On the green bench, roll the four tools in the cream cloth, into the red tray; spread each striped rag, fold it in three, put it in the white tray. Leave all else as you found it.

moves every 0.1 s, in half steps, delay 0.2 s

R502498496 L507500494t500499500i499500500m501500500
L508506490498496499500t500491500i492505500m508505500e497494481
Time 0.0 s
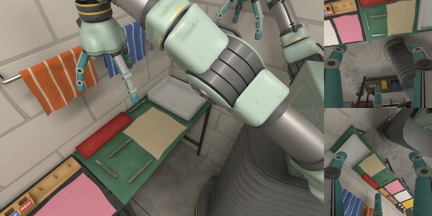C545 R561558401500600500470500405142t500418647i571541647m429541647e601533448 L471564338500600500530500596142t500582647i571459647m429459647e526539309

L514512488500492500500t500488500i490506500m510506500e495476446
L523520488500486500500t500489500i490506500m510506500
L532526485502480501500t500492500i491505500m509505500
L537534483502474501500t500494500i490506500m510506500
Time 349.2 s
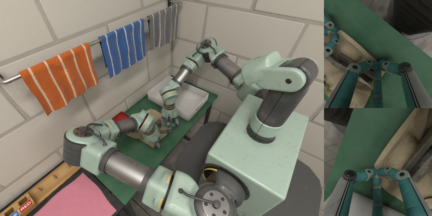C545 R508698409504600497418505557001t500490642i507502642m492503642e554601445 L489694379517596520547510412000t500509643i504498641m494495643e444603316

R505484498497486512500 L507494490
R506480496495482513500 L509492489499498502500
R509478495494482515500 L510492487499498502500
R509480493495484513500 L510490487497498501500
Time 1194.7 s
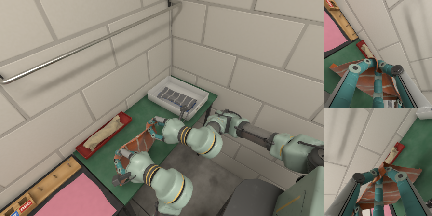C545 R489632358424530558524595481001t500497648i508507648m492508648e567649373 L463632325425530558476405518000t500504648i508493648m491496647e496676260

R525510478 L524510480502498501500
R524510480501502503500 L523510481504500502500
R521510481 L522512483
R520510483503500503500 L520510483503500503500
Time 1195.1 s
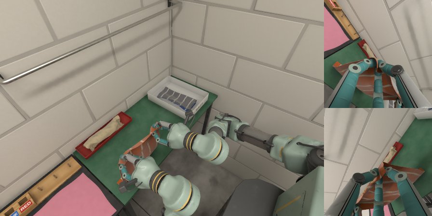C545 R493634355424529558523596482001t500497648i508507648m492508648e568654371 L467634322424529558477404517000t500504648i508493648m491496647e499679258

R520510483 L520510484
R519510486 L520508484501500503500
R514506488502500501500
L507502494
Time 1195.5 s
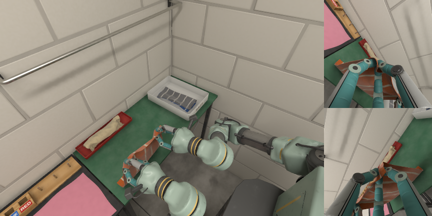C545 R496636352424527559521596483001t500497648i508507648m492508648e569658369 L471636319424527559479404516000t500504648i508493648m491496647e501682256

hold
hold
hold
hold
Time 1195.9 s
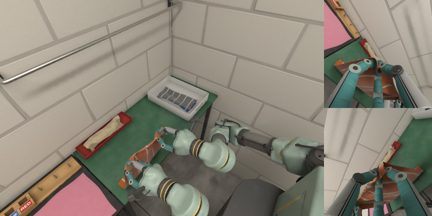C545 R497637352424526559521596484001t500497648i508507648m492508648e569659369 L471637319424527559479404516000t500503648i508493648m491495648e501682255

hold
L501498498
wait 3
R503492497 L502494496
R505488498 L502490496
R507488499 L503488497501500503500
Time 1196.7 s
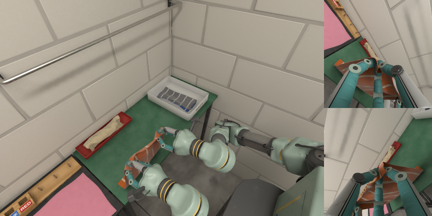C545 R497637352424526559521596484001t500497648i508507648m492508648e569659368 L471637319424527559479404516000t500503648i508493648m491495648e501682255

R507490499 L503490497
R505492498 L504494495
hold
R503498497 L502498494
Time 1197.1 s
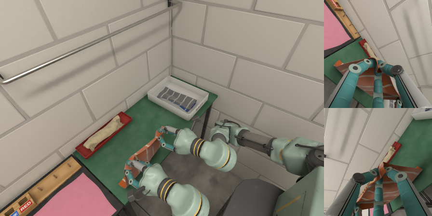C545 R497636352424526559521596484001t500497648i508507648m492508648e569659368 L471636319424526559480403516000t500503648i508493648m491495648e501682256

R505502498 L502502496
R505506498 L502508494
R505510498 L504512495
R504516495 L504516495
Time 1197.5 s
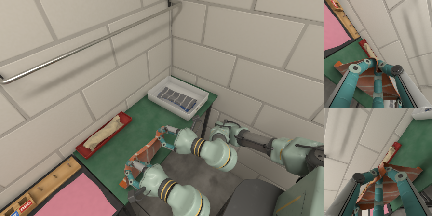C545 R498636352424526559521596484001t500497648i508507648m492508648e570659368 L472636318424526559480403516000t500503648i508493648m491495648e501682255

R504518495 L503516497
R503520497 L502518496
R503520497 L502520496
R503520497 L502520496
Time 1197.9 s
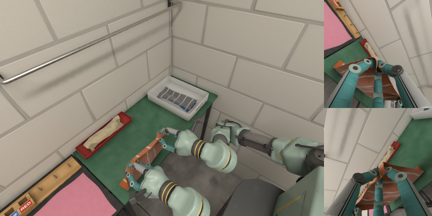C545 R498639352424526559521596484001t500497648i508507648m492508648e572660369 L472639318423526559480403516000t500503648i508493648m491495648e500684251

R504520495 L502522496
R503520497 L503522497
R503522497 L503522497
R503522497 L503522497
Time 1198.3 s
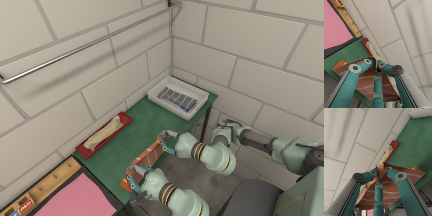C545 R499643352424526559521596484001t500497648i508507648m492508648e574660370 L472643318423526559480403516000t500503648i508493648m491495648e500685247

R503522497 L502524496
R503522497 L503522497
R502522496 L501522498
R498518499 L498518499
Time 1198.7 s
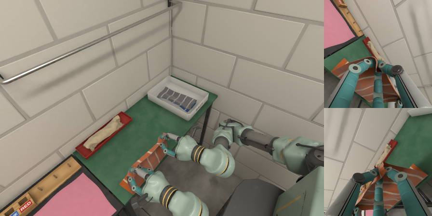C545 R499648352424526559521596484001t500497648i508507648m492508648e576661371 L472648317423526559480403516000t500503648i508493648m491495648e499687242

R495516502 L495518502
R490514509 L489514506
R485514511 L485514511
R480512516 L480512516
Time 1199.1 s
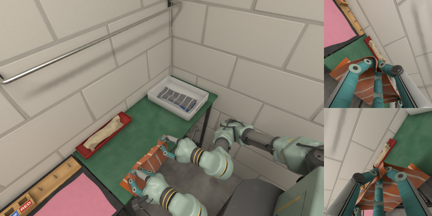C545 R498651352424526559521596484001t500497648i508507648m492508648e578661372 L471651318423526559480403516000t500503648i508493648m491495648e498687239

R478514517 L478514517
R478514517 L476514516
R479516515 L476516516
R480518516 L479518515
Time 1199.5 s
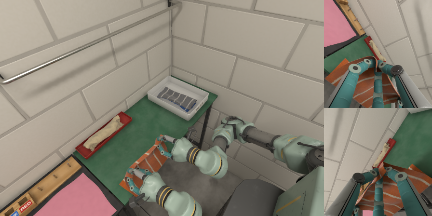C545 R495654355424526559521596484001t500497648i508507648m492508648e579657374 L468654321423526559480403516000t500503648i508493648m491495648e495685237

R480520516 L479522515
R480524516 L480524516501500498500
R479526515 L480526516
R479528513498500499500 L479528513499500497500
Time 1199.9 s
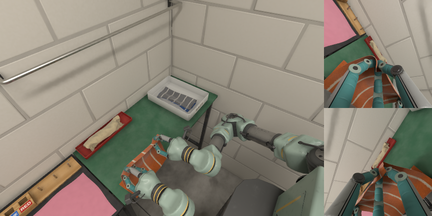C545 R491657358424526559521597484001t500497648i508507648m492508648e579655376 L464658324423526559480403516000t500503648i508493648m491495648e492684235

R481530514 L479530513
R485530511 L482528512
R487528510e498490504 L487528510
R488526508 L488526508498500499500
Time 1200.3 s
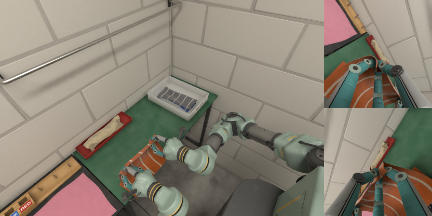C545 R487663361424527559521596483001t500497648i508507648m492508648e579655376 L460663327424527559479404516000t500503648i508493648m491495648e490683234

R491524507499500497500 L489526506
R491522507 L491524505
R491522505 L491522505
R493520506 L494522504
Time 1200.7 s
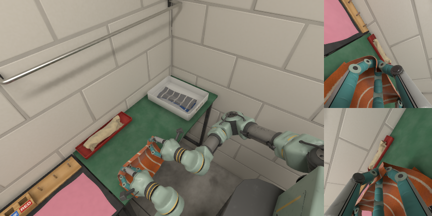C545 R485668362424528559522596483001t500497648i508507648m492508648e579654377 L458668328424528559478404517000t500503648i508493648m491495648e490683232

R494520504 L493522506
R497520503 L494520504499500497500
R497522503 L495520502
R497520501498500499500 L497520501
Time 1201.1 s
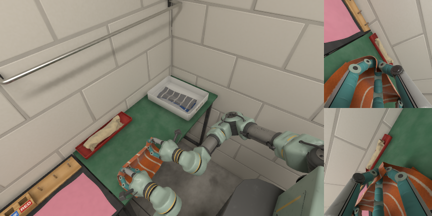C545 R483672364424528559522596483001t500497648i508507648m492508648e579655376 L457672330424528559478404517000t500503648i508493648m491495648e490683231

R498520499 L500520500
R501520498 L501520498
R503522497 L502522496
R506522496 L504522495
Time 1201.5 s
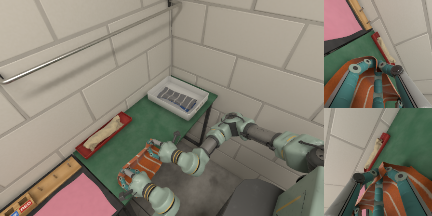C545 R482676364424529559523596482001t500497648i508507648m492508648e580656376 L456676330424529559477404517000t500503648i508493648m491495648e490683230

R507522494502500501500 L507522494
R508520492 L509522493501500503500
R509520493 L509520493
R510520491 L509520493
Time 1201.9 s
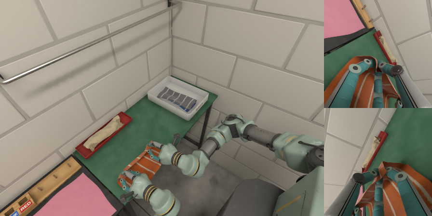C545 R483680364424529559522596482001t500497648i508507648m492508648e580658375 L457680330424529558477404517000t500503648i508493648m491495648e491684228

R512520492502500501500 L510518491
R513518490 L513520490502500501500
R513518490503500503500 L514518488
R516518487 L515518489503500503500
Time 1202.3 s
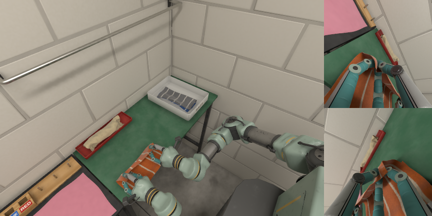C545 R485684362424528559522596483001t500497648i508507648m492508648e582661374 L458684328424528559478404517000t500503648i508493648m491495648e492686226

R516518487 L516516487
R519516486501500503500 L519516486
R519514486 L517514485501500503500
R519512486503500503500 L517512485503498503500
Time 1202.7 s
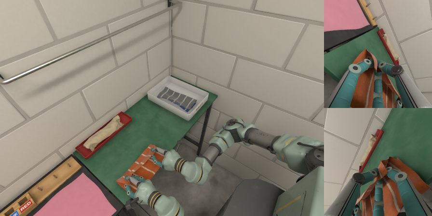C545 R487688361424526559521596484001t500497648i508507648m492508648e583664372 L461688327424526559479403516000t500503648i508493648m491495648e494687224

R517508485 L517512485
R516508487 L516508487
R514506487 L515504489
R514504488 L514504488502500501500
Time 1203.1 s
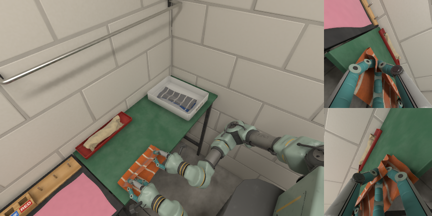C545 R490690358424524560519597485001t500497648i508507648m492508648e585666371 L463690324423524559481403515000t500503648i508492648m491495648e497689222

R514504488501500503500 L514504488
R513502490 L514502488501500503500
R515502491 L513502490
R513500490e501500503 L513502490
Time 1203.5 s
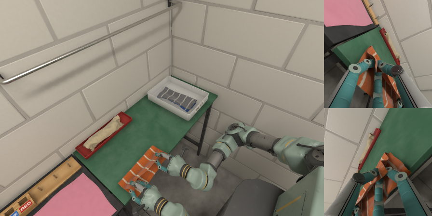C545 R492691356423524560519597485001t500497648i508507648m492508648e587668370 L465692323423523559481403514000t500503648i508492648m491495648e498690220

R513502490 L513502490
R511500489 L513500490
R510500491502500501500 L510498491502500501500
R509498495
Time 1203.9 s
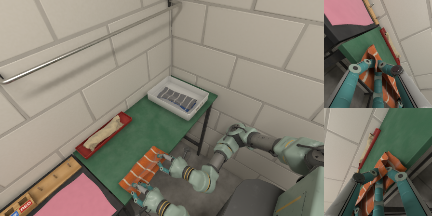C545 R494692355423523560518597486001t500497648i508507648m492508648e587669370 L468692321423523559482403514000t500503648i508492648m491495648e499691219

hold
hold
hold
hold
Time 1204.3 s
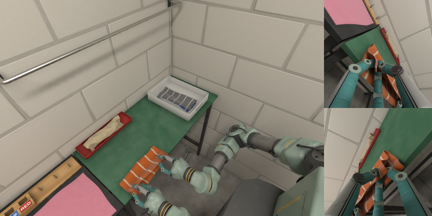C545 R495692354423522560518597486001t500497648i508507648m492508648e588669370 L468692320423522559482403513000t500503648i508492648m491495648e500691218

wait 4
R500490500 L503490499
R500480500 L503480499
R502472501498498499500 L503472499498500499500
R503468499 L501468498
R503466499 L501466498
R501464498 L502464496
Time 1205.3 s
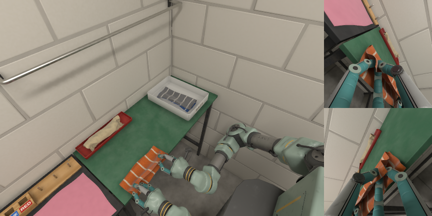C545 R495690355423523559518597486001t500497648i508507648m492508648e588668371 L469690320423523559482403514000t500503648i508492648m491495648e499691219

R500462500 L503462499498500499500
R501460498498500499500 L503460499
R503456499 L503456499
R503452499 L503452497e489490517
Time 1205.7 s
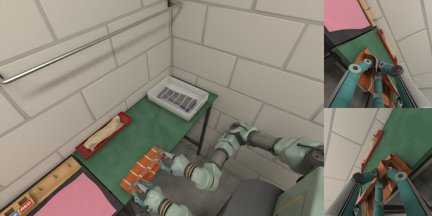C545 R495683355423524559519597485001t500497648i508507648m492508648e587666372 L469683320423524559481403515000t500503648i508492648m491495648e499691221

R503448497501500498500 L503448497500500500500e488490519
R503442497 L503442497e490492524
R504440495 L503440497499500497500
R504436495 L504438495
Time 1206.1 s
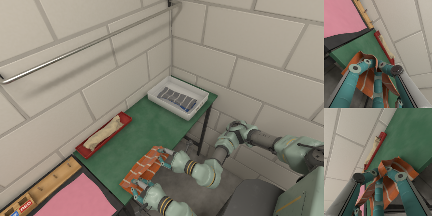C545 R495676355423525559519597485001t500497648i508507648m492508648e586665373 L469676320423524559481403515000t500503648i508492648m491495648e498689224

R506436496 L504436495
R506438496498500499500e483484504 L506438496
R506442496e481484503 L504440495
R504444495 L503444497500500500500
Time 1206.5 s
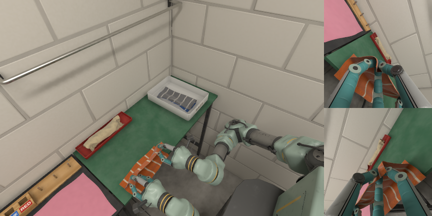C545 R496666354423525559520597485001t500497648i508507648m492508648e584663373 L470666320423525559480403516000t500503648i508493648m491495648e498689230

R504446495 L503446497
R504448495 L503448497
R504448495 L506450496
R504448495 L506450496
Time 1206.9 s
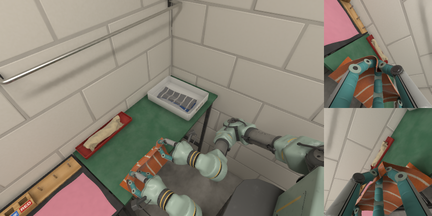C545 R496655354423526558520597484001t500497648i508507648m492508648e581661373 L470655320424525559480403516000t500503648i508493648m491495648e498688236

R504448495 L506448496
R506448496 L504448495
R506450496 L504450495
R504452495 L504452495
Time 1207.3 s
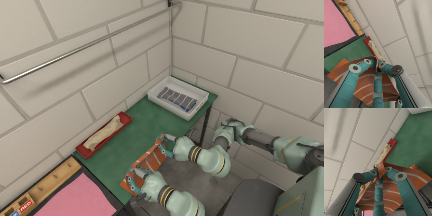C545 R497648353423526558520597484001t500497648i508507648m492508648e577661371 L471648319423526559480403516000t500503648i508493648m491495648e500687244

R504456495 L504456495
R504458495 L504460495
R504464495 L504464495
R504470495 L504470495
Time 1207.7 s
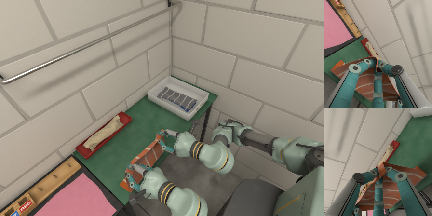C545 R497641353423526558520597484001t500497648i508507648m492508648e573661369 L471641319423526559480403516000t500503648i508493648m491495648e501685251

R504476495 L503478497
R503482497 L503484497
hold
hold
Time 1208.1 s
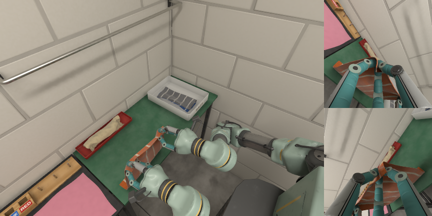C545 R498636353423526558520597484001t500497648i508507648m492508648e570661368 L472636318423525559480403516000t500503648i508493648m491495648e503683256

L501496498
hold
hold
hold
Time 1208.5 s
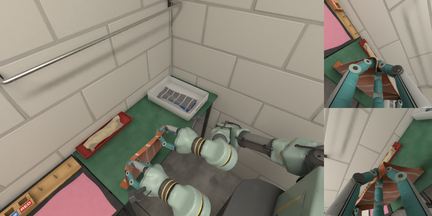C545 R498635353423526558520597484001t500497648i508507648m492508648e570661367 L472635318423525559480403516000t500503648i508493648m491495648e503683256

hold
R502496496
hold
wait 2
R502492494 L501496498
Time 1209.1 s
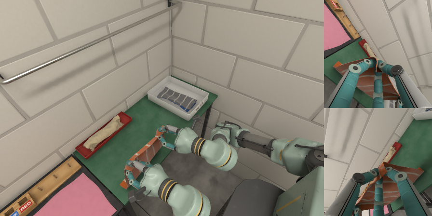C545 R498635353423526559520597484001t500497648i508507648m492508648e570661367 L472635318423525559480403516000t500503648i508493648m491495648e503683256

R502490494 L499494497
R502488494 L499494497499500497500
R502490494501502498500
hold
hold
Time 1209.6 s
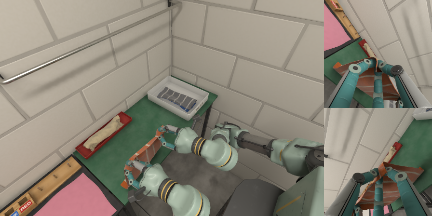C545 R498634352423526558520597484001t500497648i508507648m492508648e569661366 L471635318424526559479403516000t500503648i508493648m491495648e503683257

hold
hold
R503500497 L502500496
R503504497 L502502496
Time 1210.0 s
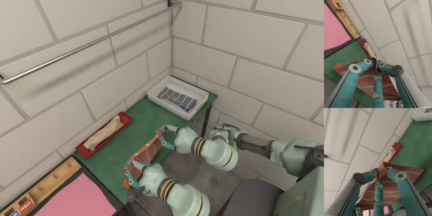C545 R498634352424526559521597484001t500497648i508507648m492508648e568662365 L471635318424527559479404516000t500503648i508493648m491495648e504683258

R504510495 L502508494
R504514495 L504512495
R507520494e519494517 L504518495
R507522494e521494517 L506520496
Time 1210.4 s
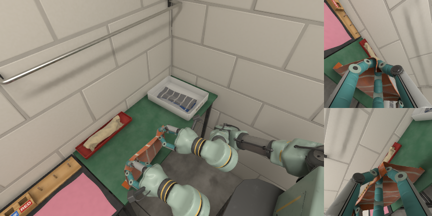C545 R498635352424526559521597484001t500497648i508507648m492508648e569663365 L472636318424527559479404516000t500503648i508493648m491495648e503683256

R507524494e521496517 L504522495
R507524494e519500512 L504522495
R506524496e519500512 L503522497
R506522496 L503520497
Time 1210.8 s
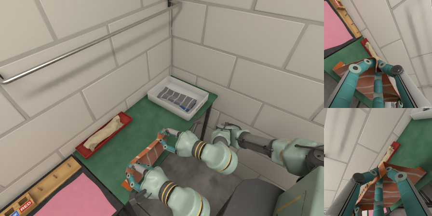C545 R499640351424526559521597484001t500497648i508507648m492508648e572663367 L472640318424527559479404516000t500503648i508493648m491495648e503685251

R504522495 L503522497
R504522495 L503522497
R504524495 L502524496
R503522497 L502524496
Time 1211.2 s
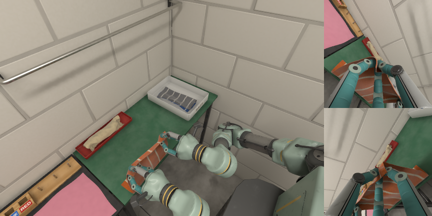C545 R500644351424526559521597484001t500497648i508507648m492508648e575663368 L473644318424527559479404516000t500503648i508493648m491495648e502687247

R503522497 L502522496
R502520496 L501520498
R500520500 L500518500
R497518503 L495516502
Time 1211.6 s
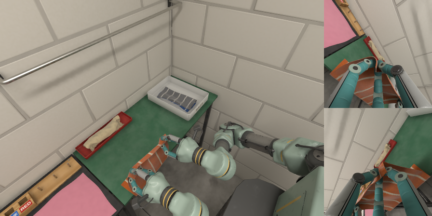C545 R500648351424526559521597484001t500497648i508507648m492508648e577664369 L473649317424527559479404516000t500503648i508493648m491495648e502688242

R491514507 L489516506
R485512511 L485514511
R479512513 L479514515
R478514517 L476514516
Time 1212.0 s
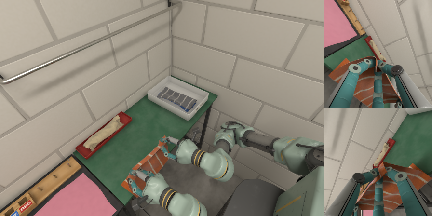C545 R499652352424526559521597484001t500497648i508507648m492508648e579663371 L471652318424527559479404516000t500503648i508493648m491495648e500688239

R478514517 L476514516
R478516517 L479516515
R479518515 L480518516
R480522516 L480522516
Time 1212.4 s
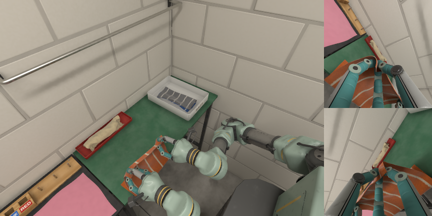C545 R495655355424526559521597484001t500497648i508507648m492508648e579659373 L467655321424527559479404516000t500503648i508493648m491495648e496686237

R480524516498500499500 L480524516
R480526516 L479526515
R481528514 L479528513498500499500
R481530514 L479530513
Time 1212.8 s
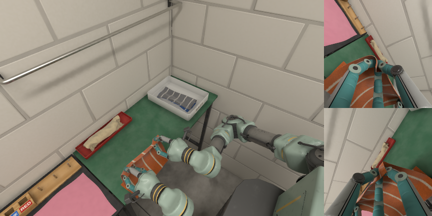C545 R491659358424526559521596484001t500497648i508507648m492508648e580657375 L464659324424527559479404516000t500503648i508493648m491495648e494685235

R485530511499498497500 L485530511499500497500
R486528512 L485528509
R488526508 L488526508
R491524507 L491526507
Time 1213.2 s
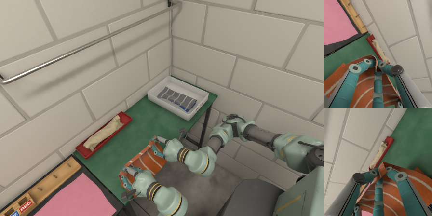C545 R487665360424527559522596483001t500497648i508507648m492508648e580657376 L460665327424528559478404517000t500503648i508493648m491495648e492684234

R491522505 L491524507
R491522505e497496501 L491524505
R493522506498500499500e496496500 L491522505498500499500
R494522504e496496500 L494522504
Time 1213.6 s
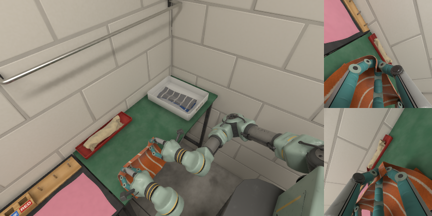C545 R485669362424528559522596483001t500497648i508507648m492508648e581657376 L458669328424528559478404517000t500503648i508493648m491495648e492684232

R495522502 L494520504
R497520503 L497520503501500498500
R497520501 L497520501
R499518502499500497500 L500518500499500497500
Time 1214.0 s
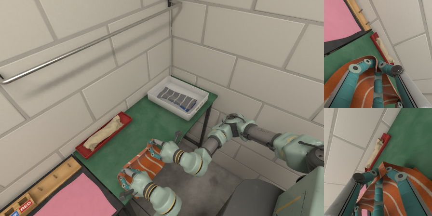C545 R484674363424529558522596482001t500497648i508507648m492508648e580657376 L457674330424529558478404518000t500503648i508493648m491495648e492684231

R500512500 L500512500
hold
L501500498
hold
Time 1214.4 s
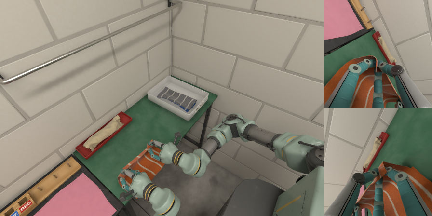C545 R484677363424530558523596482001t500497648i508507648m492508648e581657375 L456677330424530558476405518000t500503648i508493648m491495647e492685231

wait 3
R503504499502500501500 L503504499
R503512497 L505512498501500503500
R506520496501500503500 L506520496
R509522495501500503500 L509522495
